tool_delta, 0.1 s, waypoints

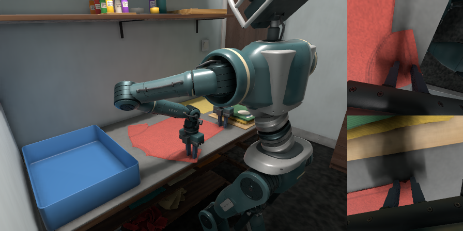R 271 555 1116, 2 100 1, 69 -1 -72, 24. L 64 555 822, 1 100 1, 69 0 -73, 27. Base. Camera 570, -1 40 92, 100 4 0

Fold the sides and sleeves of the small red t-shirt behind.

R501497503500499499496 L499495502500500499495 B500500500
